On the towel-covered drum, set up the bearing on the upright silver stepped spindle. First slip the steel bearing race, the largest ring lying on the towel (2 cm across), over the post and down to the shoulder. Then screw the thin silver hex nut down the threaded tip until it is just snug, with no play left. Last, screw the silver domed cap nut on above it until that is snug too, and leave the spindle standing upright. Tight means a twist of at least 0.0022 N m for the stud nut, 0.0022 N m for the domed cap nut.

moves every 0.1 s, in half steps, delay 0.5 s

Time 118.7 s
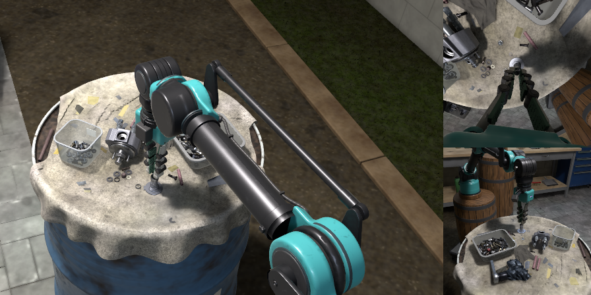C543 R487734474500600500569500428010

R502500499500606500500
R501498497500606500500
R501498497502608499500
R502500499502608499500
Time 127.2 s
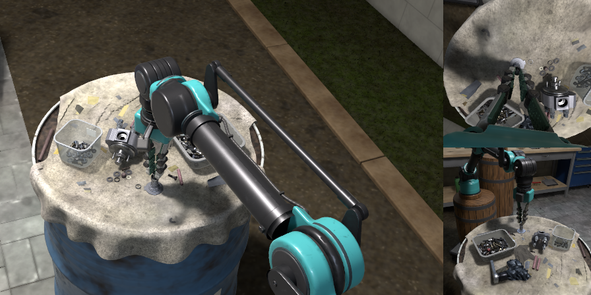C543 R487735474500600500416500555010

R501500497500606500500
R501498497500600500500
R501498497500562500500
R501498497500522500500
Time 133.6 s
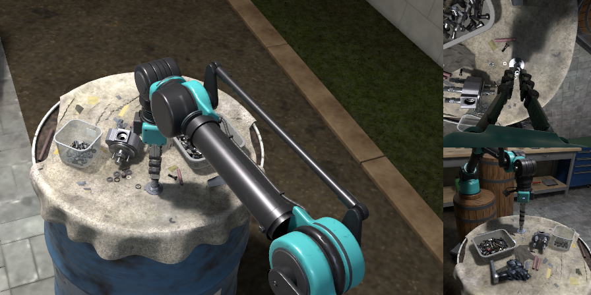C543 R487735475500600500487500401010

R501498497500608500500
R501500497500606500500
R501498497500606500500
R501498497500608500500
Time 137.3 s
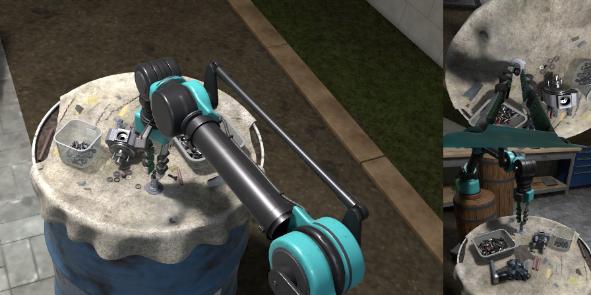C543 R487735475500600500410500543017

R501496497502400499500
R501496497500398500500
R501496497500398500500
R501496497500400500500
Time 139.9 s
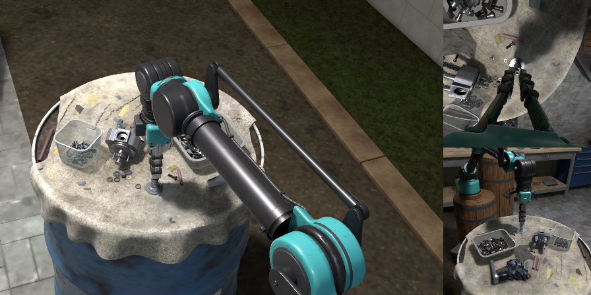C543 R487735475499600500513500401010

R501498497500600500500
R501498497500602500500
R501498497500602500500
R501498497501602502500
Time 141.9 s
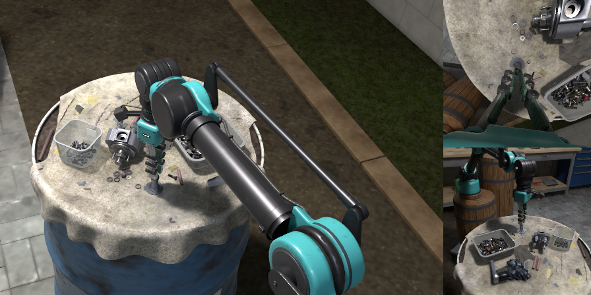C543 R487735475500600500551500586010

R501496497
hold
hold
hold
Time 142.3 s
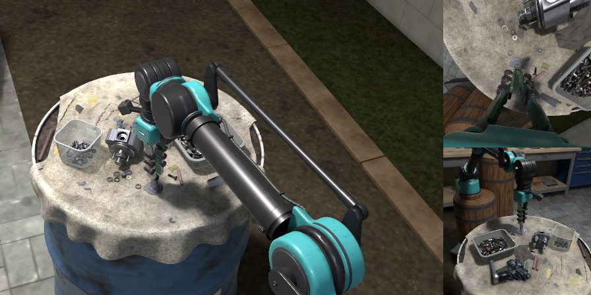C543 R487735475500600500565500576010

hold
hold
R502496499500456500500
R502496499500410500500
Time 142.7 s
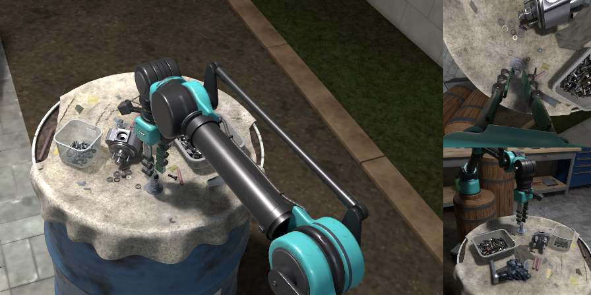C543 R487735475500600500564500577030

R501496497500394500500
R501496497500394500500
R501496497500394500500
R501496497500392500500
R501496497500392500500
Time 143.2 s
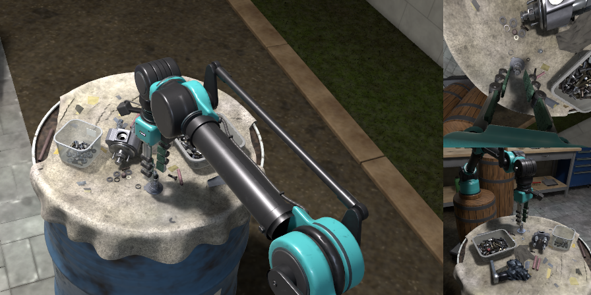C543 R487735475500600500554500584030

R501496497500392500500
R501496497500394500500
R501496497500394500500
R501496497500392500500
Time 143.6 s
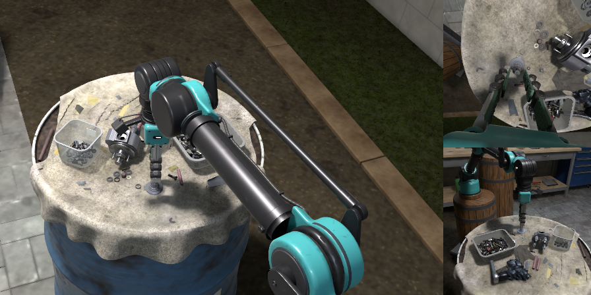C543 R487735475500600500477500597030

R501496497500392500500
R501496497500394500500
R502496499500394500500
R502496499500392500500
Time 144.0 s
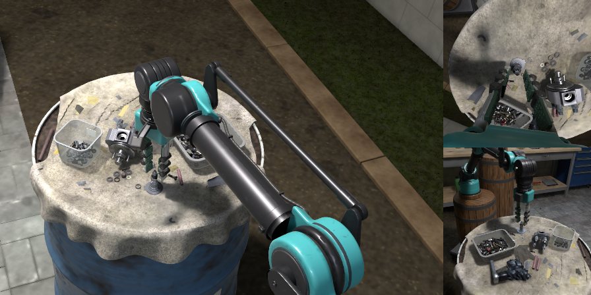C543 R487735475500600500414500551030

R501496497500392500500
R501496497500394500500
R501496497501394502500
R501496497501392502500
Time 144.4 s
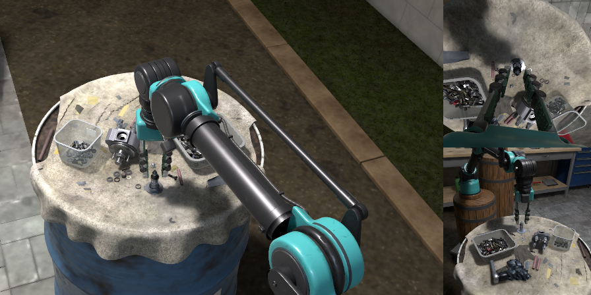C543 R487735474500600500404500473030

R501496497502392499500
R501496497502394499500
R501496497500394500500
R501496497500392500500
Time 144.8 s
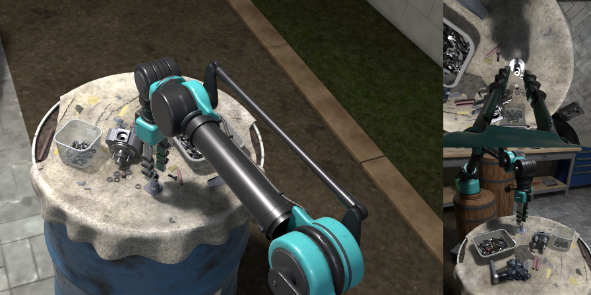C543 R487735475500600500453500412030

R501496497500392500500
R501496497500394500500
R502498499502402499500
R501500497508438503500
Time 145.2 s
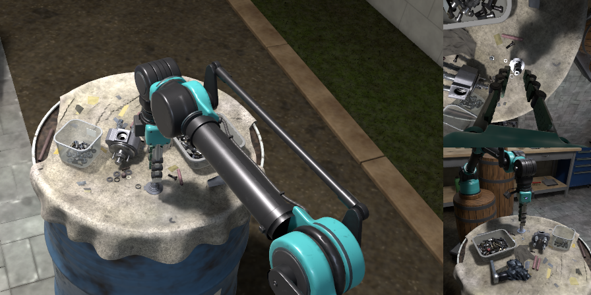C543 R487735475500600500531500405030

R502504495512476508500
R504508494515496511500
R503512497518502512500
R502510495518502512500
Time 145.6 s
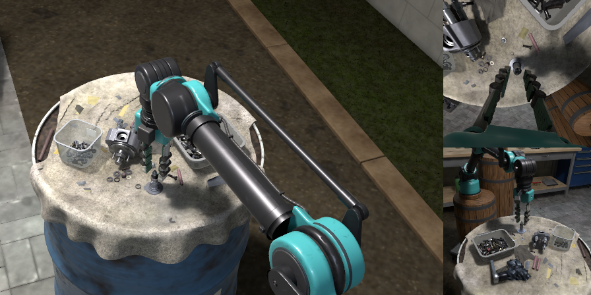C543 R487735474500600500590500456030

R502506495512500508500
R503500497506500504500
hold
hold
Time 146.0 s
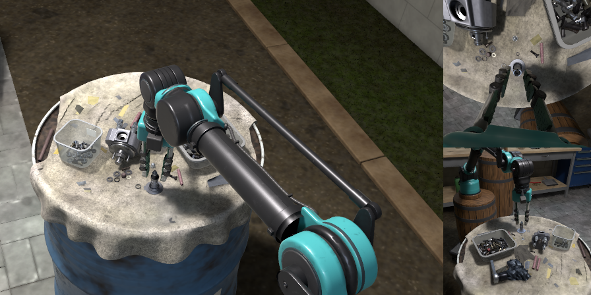C543 R487737474495600507598506483030

hold
R501496497500500500486
hold
hold
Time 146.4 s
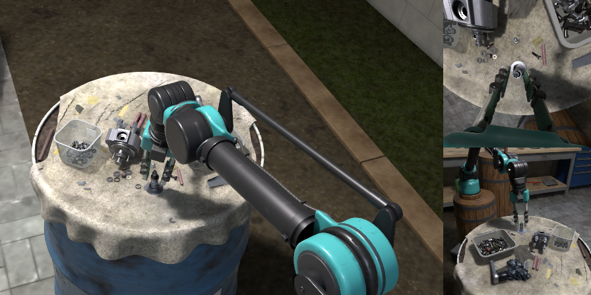C543 R487739474489598516598514484030

hold
hold
hold
R500496500497500499500
R500496500491500495500
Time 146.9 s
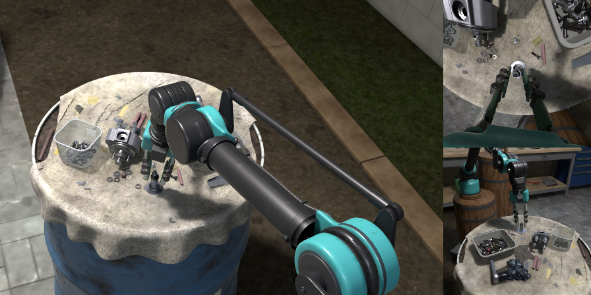C543 R487739474489598516598514484023

R500496500484500491500
R498494501479500489500
R499496503479500489500
R501496502482500492500
R502496499489500494500
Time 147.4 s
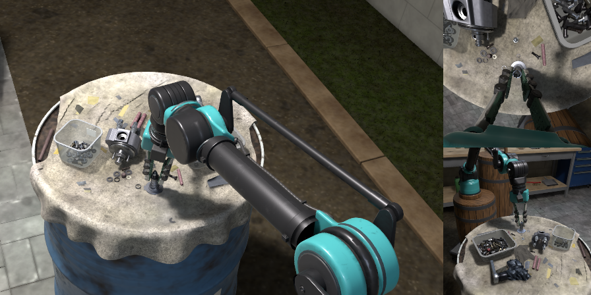C543 R487739474489598515598514484018

hold
hold
hold
hold
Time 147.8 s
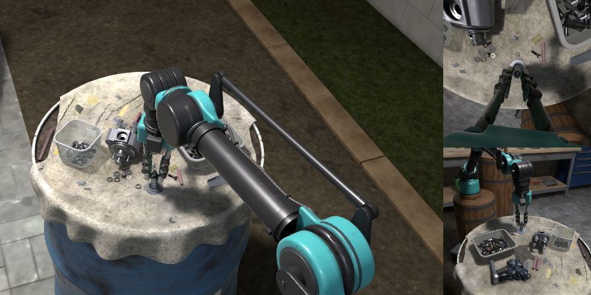C543 R487739475496600501598504482018

R499498498
hold
hold
hold
hold
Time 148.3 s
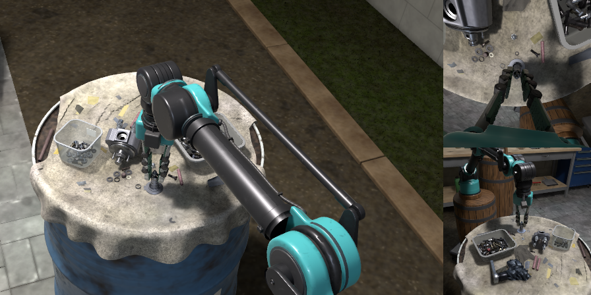C543 R487739475499600496598500482018

R501494497
R501496497
hold
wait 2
R503496497
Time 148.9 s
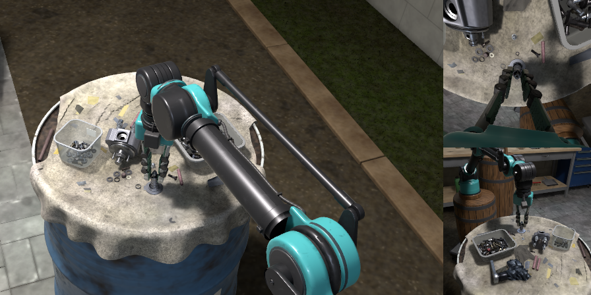C543 R487739475499600497598500482018

hold
hold
hold
hold
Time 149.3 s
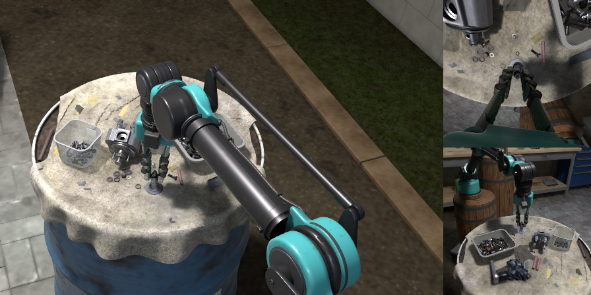C543 R487739475499600497598500482018

R501494497504500499500
R501494497506500500500
hold
R502498499502500499500
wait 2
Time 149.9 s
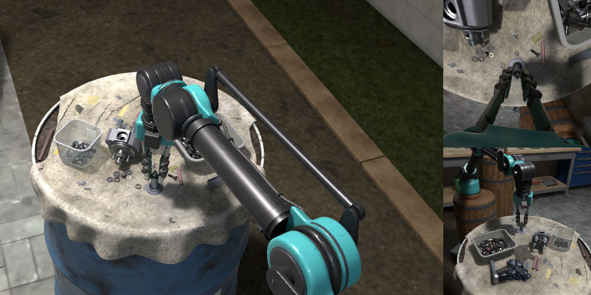C543 R487739475499600497598500482018

hold
R501494497
hold
hold
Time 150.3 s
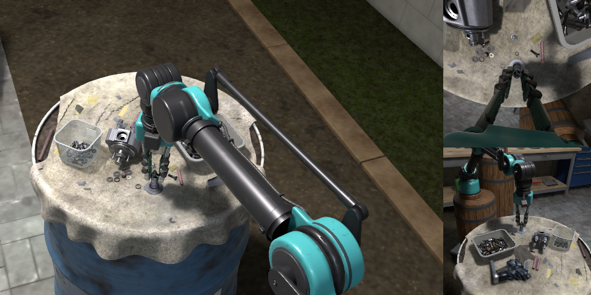C543 R487739475500600499598500482018

R501498497
hold
hold
hold
hold
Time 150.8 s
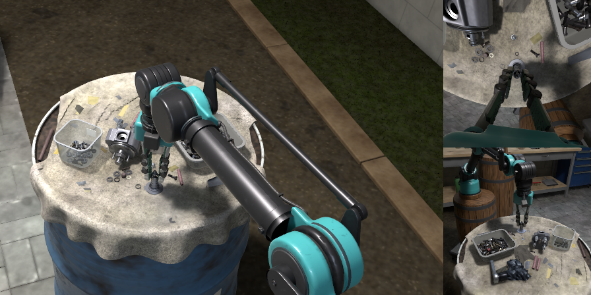C543 R487739475500600499598500482018

R499494498
hold
R501498497
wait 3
R502494499
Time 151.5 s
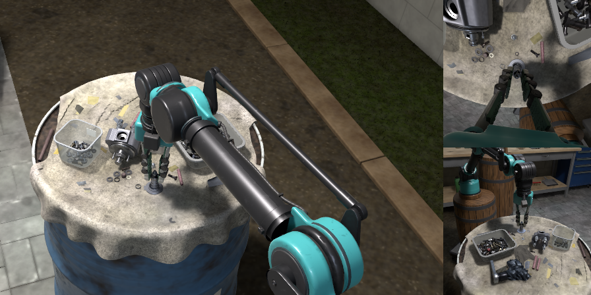C543 R487739475500600499598500482018

hold
R501496497
hold
hold
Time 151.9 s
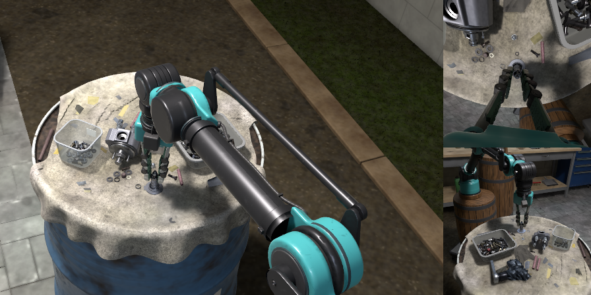C543 R487739475500600499598500482018

hold
hold
hold
hold
